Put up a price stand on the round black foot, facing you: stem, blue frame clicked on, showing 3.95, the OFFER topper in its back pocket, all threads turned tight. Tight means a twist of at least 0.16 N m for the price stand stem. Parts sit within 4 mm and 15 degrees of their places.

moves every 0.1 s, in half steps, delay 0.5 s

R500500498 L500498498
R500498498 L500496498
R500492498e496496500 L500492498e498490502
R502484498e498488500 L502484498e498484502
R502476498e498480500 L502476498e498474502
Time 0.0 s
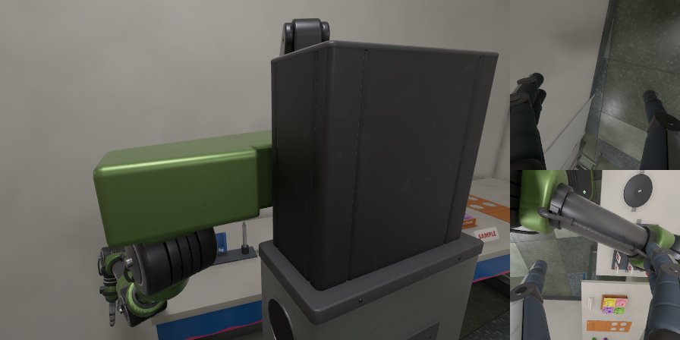C517 R581544430500600500460500592126t500425646i512574647m488574647e577568476 L355695455467588535532545417126t500575645i512426647m488426647e424629386

R502470496e496472500 L502468498e498466502
R502462496e496464500 L500460500e498456502
R500452498e496456500 L500452500e498450502
R500444498e496448500 L500444500e498446502
R500438498e496442500 L502436498e498446502
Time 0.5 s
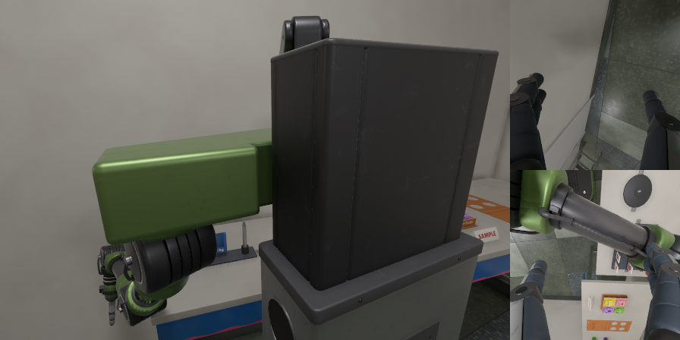C517 R581542430500600500460500592126t500425646i512574647m488574647e577567476 L355693455467588534532545417126t500575645i512426647m488426647e424628386

R502436498e496440500 L502434498e500444502
R502438498e496442500 L500436498e498442502
R502442498e496446500 L500444498e498442502
R500446498e496450500 L500446498e498444502
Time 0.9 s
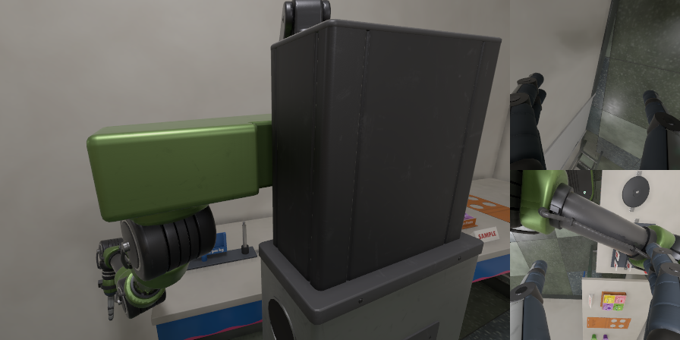C517 R581535430500600500460500592126t500425646i512574647m488574647e577559476 L355686455467588535532545417126t500575645i512426647m488426647e424620386

R500448498e496450500 L502446498e498446502
R500446496e496450500 L502444498e498446502
R502448496e496450500 L502446498e498444502
R502446496e496450500 L500446498e498442502
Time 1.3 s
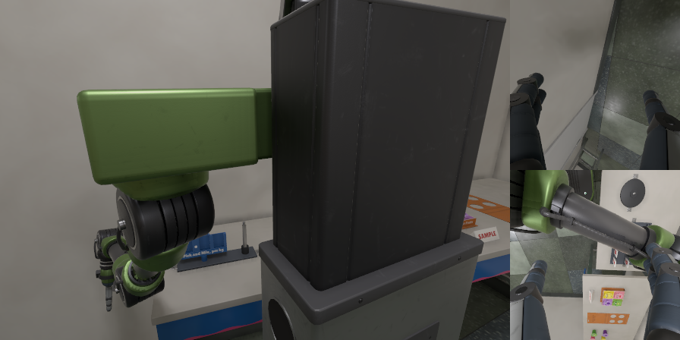C517 R581525430500600500460500592126t500425646i512574647m488574647e577551476 L355676455467588535532545417126t500575645i512426647m488426647e425613386

R502448498e496452500 L500448498e498442502
R500444498e496448500 L500444498e498442502
R500446498e496450500 L502444498e498442502
R500442498e496446500 L502442498e498442502
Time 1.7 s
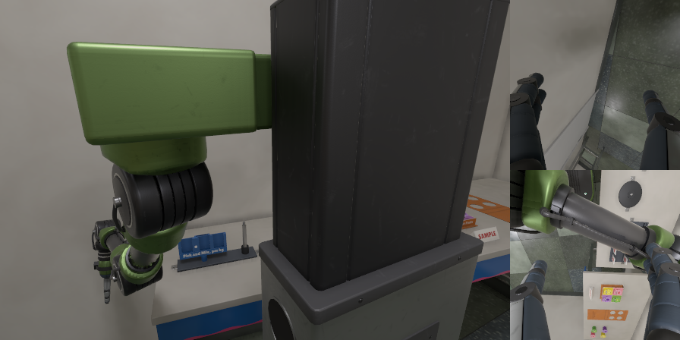C517 R581516430500600500460500592126t500425646i512574647m488574647e577539476 L355666455467588534532545417126t500575645i512426647m488426647e425603385

R502444498e496448500 L502444498e498442502
R502446498e496450500 L500444498e498442504
R502448496e496450500 L500446498e496442504
R500448496e496452500 L500446498e496442504
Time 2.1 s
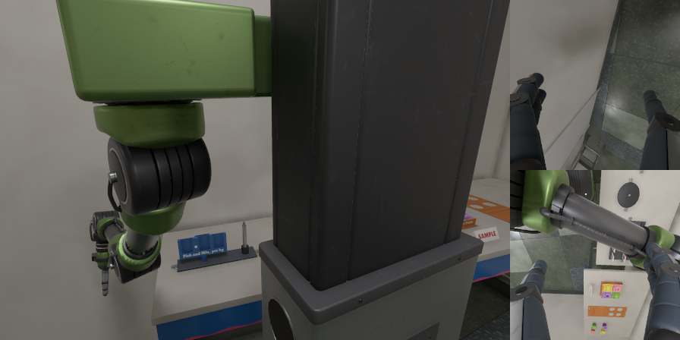C517 R581508430500600500460500592126t500425646i512574647m488574647e577533476 L355659455467588535532545417126t500575645i512426647m488426647e425596385

R500444496e496448500 L500444498e498442504
R500444498e496448500 L502444498e498442502
R502444498e496448500 L502444498e498442504
R502442498e496448500 L502442498e498442504
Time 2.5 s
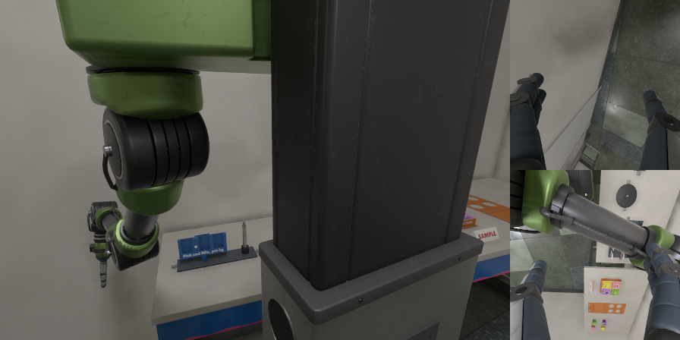C517 R581499430500600500460500592126t500425646i512574647m488574647e577524476 L355650455467588534532545417126t500575645i512426647m488426647e425587385

R502444498e496448500 L500444500e498442504
R500446496e496450500 L500444500e498444504
R500448496e496452500 L500448498e498446504
R500450496e496454500 L502448498e498446502
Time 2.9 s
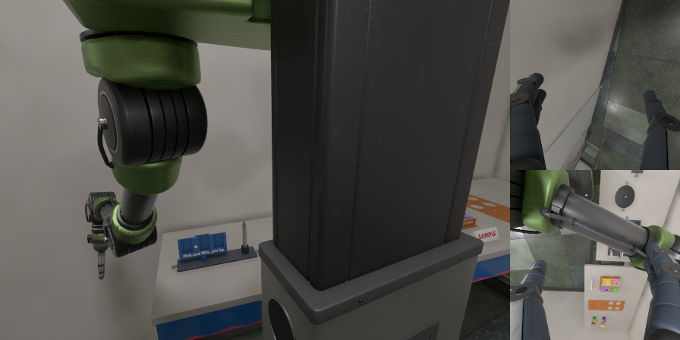C517 R581490430500600500460500592126t500425646i512574647m488574647e577515476 L355641455467588534532545417126t500575645i512426647m488426647e425578385

R502450498e496454500 L502450498e498444502
R502448498e496452500 L502448498e498442502
R502446498e496450500 L502446498e498442504
R502446496e496450500 L500444498e498442502
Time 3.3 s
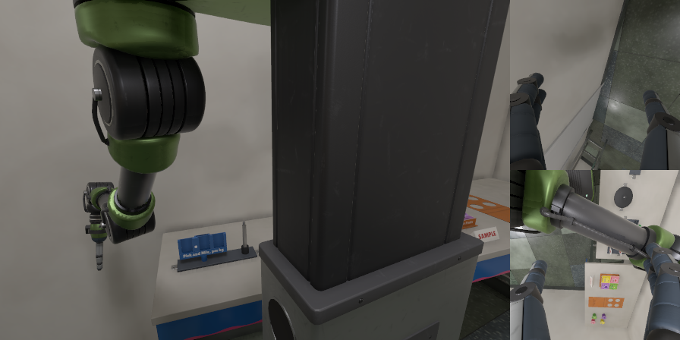C517 R581480430500600500460500592126t500425646i512574647m488574647e577504476 L355631455467588535532545417126t500575645i512426647m488426647e425567386

R500446496e494450501 L500444498e498442502
R500444496e494450501 L500444498e498442502
R500444498e494448501 L500444498e498442502
R502446498e496450500 L500444498e498444502
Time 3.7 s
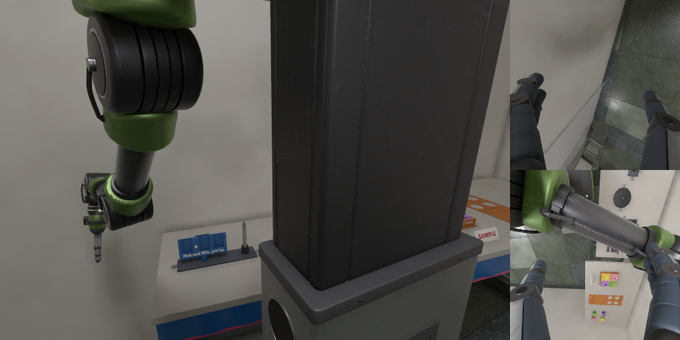C517 R581472430500600500460500592126t500425646i512574647m488574647e577497476 L355623455467588535532545417126t500575645i512426647m488426647e425560385

R502448498e496452500 L502446498e498444502
R502448496e496452500 L502446498e498444502
R502448496e496452500 L502446498e498442502
R502448496e496452500 L502446498e498442504
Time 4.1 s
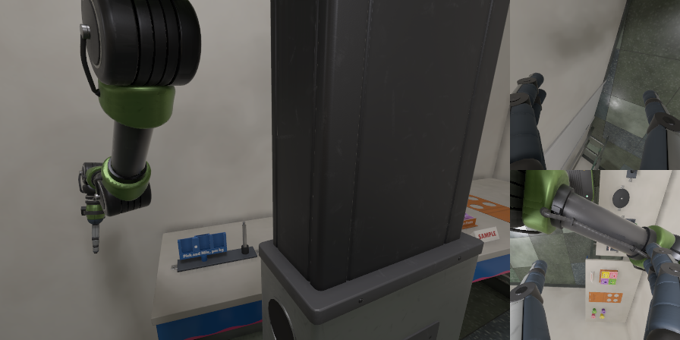C517 R581462430500600500460500592126t500425646i512574647m488574647e577486476 L355613455467588535532545417126t500575645i512426647m488426647e425549385

R500450498e494456501 L500450498e496442504
R500456498e494460499 L500456498e496442504
R500464498e494468499 L500464498e496448504
R502472496e496478498 L500472498e496460504
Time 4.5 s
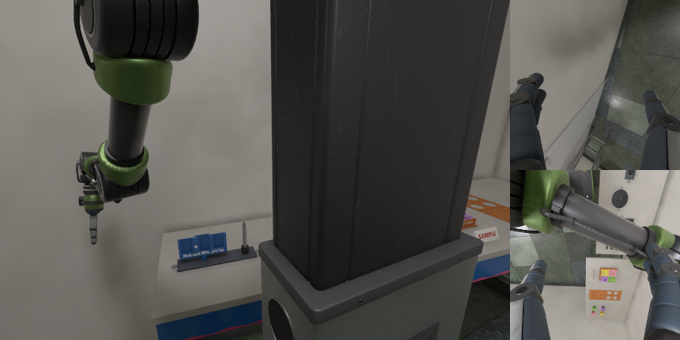C517 R581454430500600500460500592126t500425646i512574647m488574647e577478476 L355605455467588535532545417126t500575645i512426647m488426647e425540385

R502482496 L502480498e498474502
hold
hold
hold
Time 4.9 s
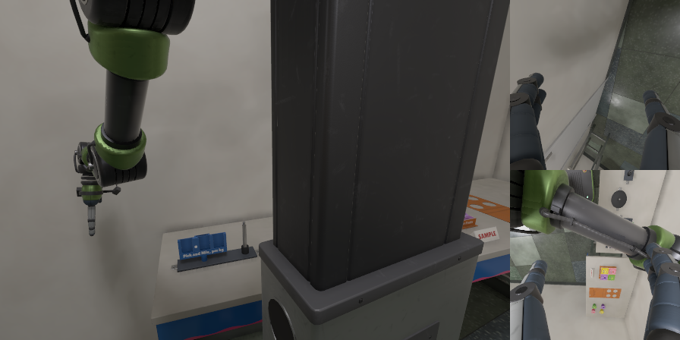C517 R581447430500600500460500592126t500425646i512574647m488574647e577472476 L355598455467588534532545417126t500575645i512426647m488426647e425534386

hold
R500492498 L500492498
R500478498e494482501 L500478496e496478504
R502460496e494464501 L500458496e496460502
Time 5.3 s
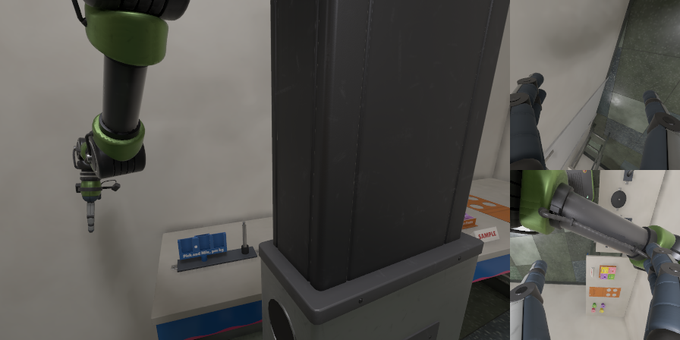C517 R581444430500600500460500592126t500425646i512574647m488574647e577468476 L355595455467588535532545417126t500575645i512426647m488426647e425529386

R502442496e496446500 L500442498e498446502
R502436496e496440500 L502434498e498444502
R502438496e494444501 L502438498e498444504
R502444496e494450501 L502444498e498444504
R500450498e494454501 L502450498e496444504
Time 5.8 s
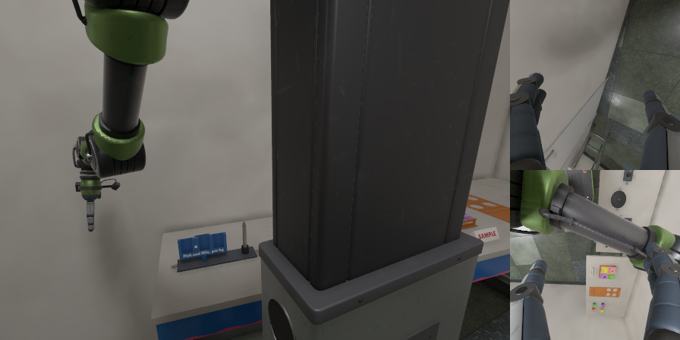C517 R581441430500600500460500592126t500425646i512574647m488574647e577465476 L355592455467588534532545417126t500575645i512426647m488426647e425527385

R500462498e494466499 L500460498e496442504
Le496458504
R502490496
hold
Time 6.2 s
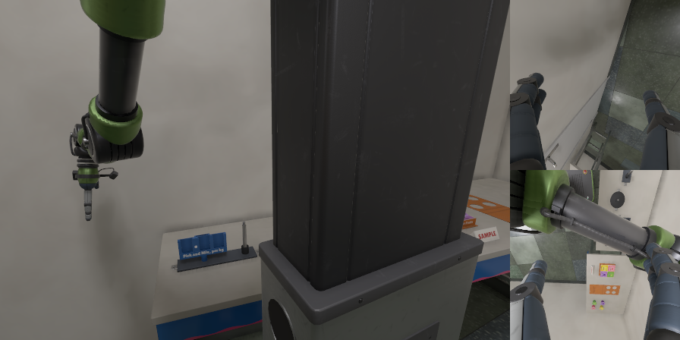C517 R581432430500600500460500592126t500425646i512574647m488574647e577457476 L355583455467588535532545417126t500575645i512426647m488426647e425520385

hold
hold
hold
R489504495494502503500t500506500i500494500m500494500 L501498494502496500500t500494500i500506500m500506500
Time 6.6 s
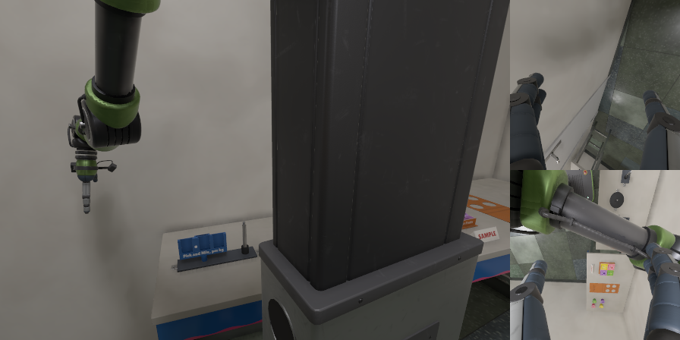C517 R581427430500600500460500592126t500425646i512574647m488574647e577451476 L355578455467588534532545417126t500575645i512426647m488426647e425511386

R475512492485506508500t500512500i500488500m500488500 L501502492504490500500t500488500i500512500m500512500
R449524491469512513500i500489500m500489500 L500508484508478497500t500488500i500512500m500512500
R424532488455518517500t500511499i500490499m500490499 L498514480510468497500t500489500i500511500m500511500
R394538485440524520500t500511500i500489500m500489500 L497518472512456495500t500489500i500511500m500511500
R372538483426528524500t500511500i500489500m500489500 L497522468514448495500t500489500i500511500m500511500
R358536486418530524500t500512500i500488500m500488500 L498524464515442492500t500489500i500511500m500511500
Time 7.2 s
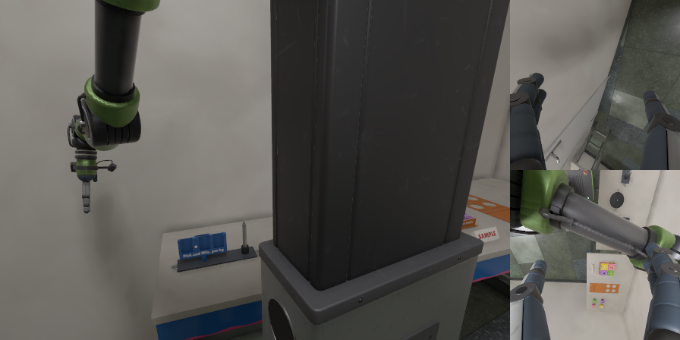C517 R580427430499600498460502592124t500428646i512570647m488570647e576452476 L355578455467588535533545417125t500572646i512430647m488430647e425512385

R350532491416532523500t500511500i500489500m500489500 L500524460515440492500t500489500i500511500m500511500
R349530501415534519500t500511500i500489500m500489500 L502522460515440492500t500489500i500511500m500511500
R348532512415536517500t500512500i500488500m500488500 L504522457513440493500t500489500i500511500m500511500
R349538521417536513500t500512500i500488500m500488500 L504522459513440493500t500489500i500512500m500512500
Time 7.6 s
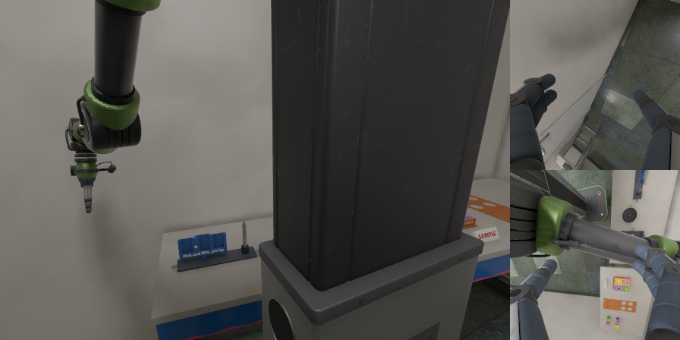C517 R567432427489596473469523592095t500443646i512556647m488556647e566470472 L354580452462587532549549428095t500557646i512444647m488444647e425514382

R350548529419538512500t500512500i500488500m500488500 L504522459513440493500t500488500i500512500m500512500
R351560537421538510500t500512500i500488500m500488500 L504520461515442492500t500488500i500512500m500512500
R355572539422540508500t500512500i500488500m500488500 L506520461515442492500t500487500i500513500m500513500
R359584537426542506500t500504499i500496499m500496499 L506518461515440490500t500496499i500503499m500503499
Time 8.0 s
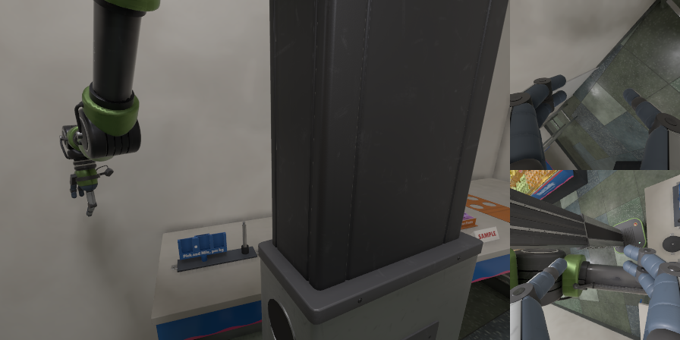C517 R545437426473575439478557579072t500455646i512544647m488544647e558490463 L354584446456586526569551449073t500545646i512456647m488456647e427517379

R365594532430544505500t500516495i500487497m500487497 L506518463515440490500t500484495i500513497m500513497
R370604525436546503500t500503500i500498500m500498500 L508516465513440491500t500497499i500502499m500502499
R375612521438550498500t500514495i500489497m500489497 L508516465513440491500t500486495i500511497m500511497
R383620514441554494500t500497502i500501501m500501501 L508514465513442491500t500503502i500500501m500500501
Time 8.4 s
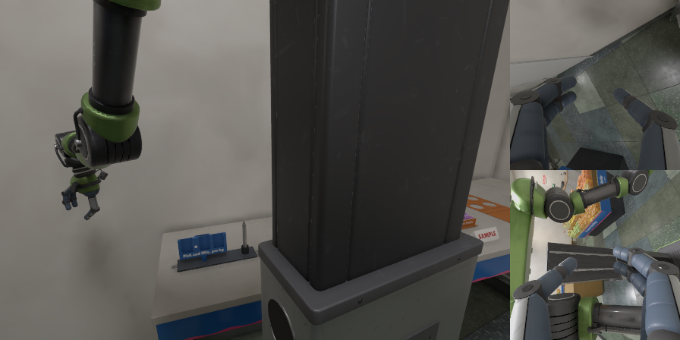C517 R516444431453533418487589544040t500471646i512529647m488529647e552517437 L354588439452586516585550484042t500530646i512471647m488471647e429521373

R388626507443556490500t500507498i500493498m500493498 L510512465515442490500t500494499i500505499m500505499
R398632500446560485500t500494503i500503502m500503502 L510512465515442490500t500506503i500497502m500497502
R407638495449564477500 L510512465515440490500
R423646492453566469500t500494502 L512510465515440490500
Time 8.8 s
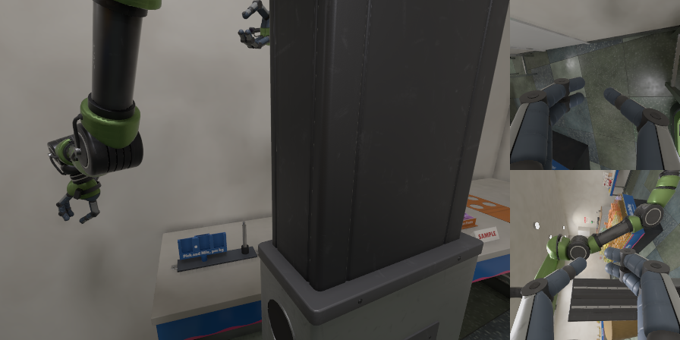C517 R493459436433500425491599508021t500481644i512520646m488520646e555530412 L355592433453588507587546518022t500519644i512480645m488480645e431523369

R437652490456568460500 L512510465515440488500
R457658488459566450500 L514508464515442488500
R473662487462562442500 L512508465513442489500
R492664485465556435500 L514508464513442487500
